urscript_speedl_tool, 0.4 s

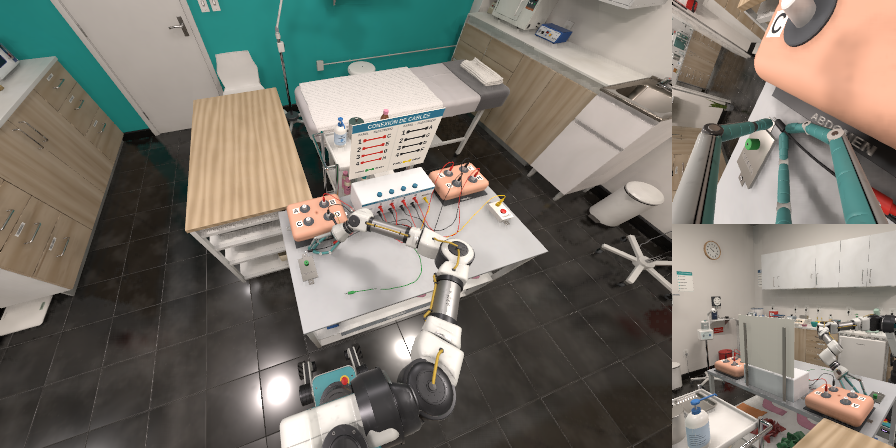R -107 958 480, -75 64 -18, 62 77 15, 16, tips 0 -26 200, 8 5 200, -7 4 200. Base. Camera 973, 0 84 55, 100 0 0

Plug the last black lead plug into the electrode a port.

speedl(in_tool([0.001, -0.046, -0.036, -0.10, -0.01, -0.06]), a=5)
rq_move(254)
set_thumb([0.000, 0.000, 0.000])
set_index([0.000, 0.000, 0.000])
set_middle([0.000, 0.000, 0.000])
set_base([0.000, 0.000, 0.000])
